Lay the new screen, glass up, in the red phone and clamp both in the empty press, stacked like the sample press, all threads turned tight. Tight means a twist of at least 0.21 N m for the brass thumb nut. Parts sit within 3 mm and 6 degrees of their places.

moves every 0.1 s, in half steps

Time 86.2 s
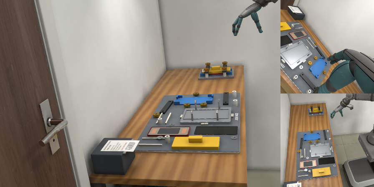C518 R603559596500600500401500516080t513490603i518589604m503590605e677500534

R498500501
B505499498
B517498492
B533495485
B547493479
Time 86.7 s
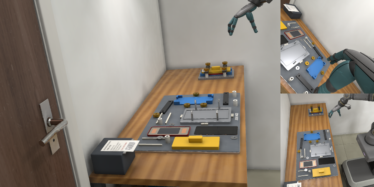C518 R597559601500600500402500519080t513490603i518589604m503590605e671500536

B555492475
B557492474
B552492476
B542494482
B526496488
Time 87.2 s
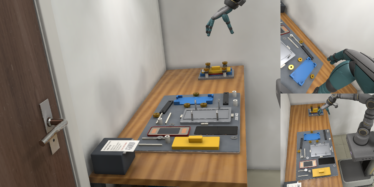C518 R578560617500600500404500526080t513490603i518589604m503590605e647500546

hold
hold
hold
hold
hold
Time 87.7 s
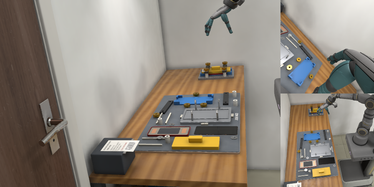C518 R578559617500600500404500527080t513490603i518589604m503590605e645500547

hold
hold
R498502501
R498510501e500510500
R498524501e500524500
R500540500e500542500
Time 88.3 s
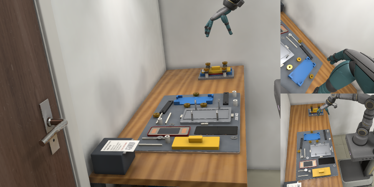C518 R578561617500600500404500527080t513490603i518589604m503590605e645501548

R500556500e500552500
R500570500e498558501
R498568501e499558503
R498564501e499558503
R498560501e500558500
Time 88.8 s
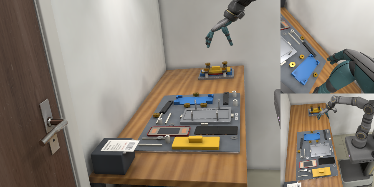C518 R578574617500600500404500527080t513490603i518589604m503590605e645512548

R499558503e500558500
R499558503e500558500
R499556503e500558500
R500556500e500558500
R500556500e500558500
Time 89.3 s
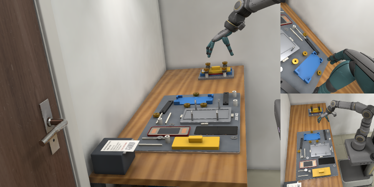C518 R578584617500600500404500527080t513490603i518589604m503590605e645523548

R500556500e500558500
R498556501e500558500
R498554501e500558500
R498546501e502558499
R498534501e502546499
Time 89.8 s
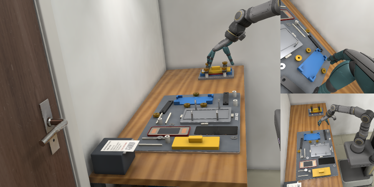C518 R578594617500600500404500527080t513490603i518589604m503590605e645534548

hold
hold
hold
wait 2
R500500500t500498499i500503498m500501499
Rt500491496i500510495m500507497
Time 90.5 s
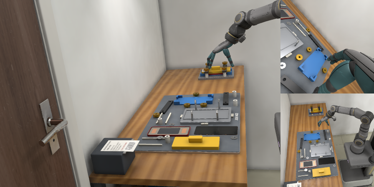C518 R578597617500600500404500527080t513489603i518589604m503590605e645538548

Rt500485491i500514492m500514492
Rt499483488i500518487m500515490
Rt498487490i500512490m500514489
Rt498493493i500508493m500509492
hold
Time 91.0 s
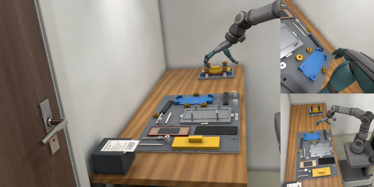C518 R578596617500600500404500527080t511470591i518609591m503608593e645538547

hold
R485508506500512500500t502501501i500498502m500498502
R469516509500528500500t502507506i500492507m500492507
R446530516500548500500t502511509i500488509m500489509
R429540522500564500500t501510508i500493505m500490508
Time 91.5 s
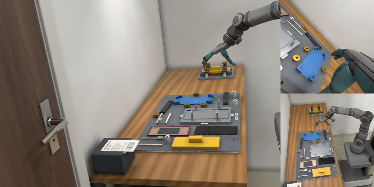C518 R575598618500600500407500537080t512475594i518603596m503604597e644538548

R413548526500578500500i500494504m500494504
R403552528500586500500t500500501i500496502m500499500
R395554529501590502500t500504501i500489504m500496500
R391554529503592501500t500497497i500499500m500499500
R391554531503592503500t500501500m500501500
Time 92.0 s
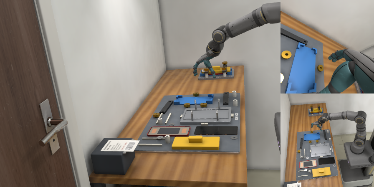C518 R560607623502600498436502577080t513481599i518593601m503597600e632539556

R391554531505594502500t500507503i500498501m500498501
R394554532505594502500t500499500i500502499m500501500
R397554533504592500500t500502500i500500501m500499500
R404550530504586498500t500497499i500503499m500501500
R417546525504576498500
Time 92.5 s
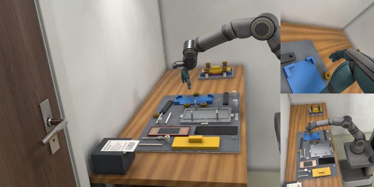C518 R537618629500600499497501600080t513483599i518596600m503597601e606552565

R438536518503558501500
R456526510503540501500
R475514507501524502500
R484508504500514500500
hold
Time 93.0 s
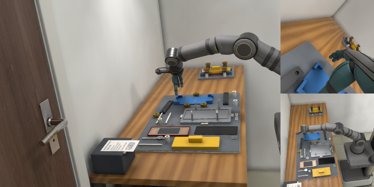C518 R528624631500600500526500597080t513481599i518597600m503598601e593568568

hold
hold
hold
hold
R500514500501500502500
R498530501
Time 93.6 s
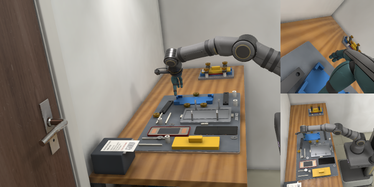C518 R528625632500600500527500596080t513481599i518597600m503598601e592569569

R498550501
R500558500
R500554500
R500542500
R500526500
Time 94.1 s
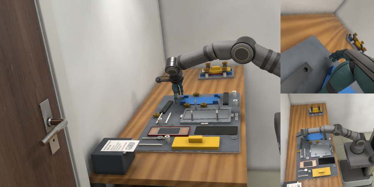C518 R528634632500600500527500596080t513481599i518597600m503598601e591571569

hold
hold
hold
hold
R503480501t500503501
R506460499t500508503i500497502m500498501
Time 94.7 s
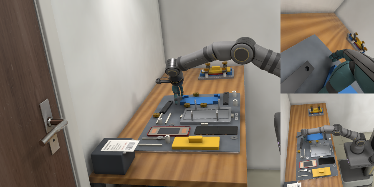C518 R528634632500600500527500596080t513482600i518597600m503597601e591571569

R519442494t500503501i500499500m500499500
R534438488t500506502i500496501m500498500
R540448483t500511503i500493502m500496501
R537462484t500515503i500491503m500495501
R526478489t500514503i500492503
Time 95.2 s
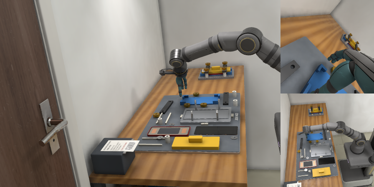C518 R533625629499600500527500596080t513497604i518588603m503592602e596562566

R515488494t500489497i500506499m500502501
R508494499t500486497i500507499m500502501
Rt500486496i500507498m500503500
hold
R500498500
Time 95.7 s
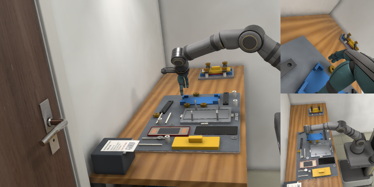C518 R535624629500600500527500596080t513485601i518594602m503595602e597560565

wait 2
Rt500499500
R500502500
R501516502
R501532502502502499500
R501550502
R500560500
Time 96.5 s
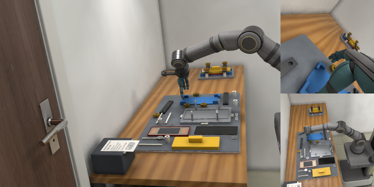C518 R535626629500600500527500596080t512484600i518595601m503595602e596561565

R500556500
R500544500
R500528500
hold
hold
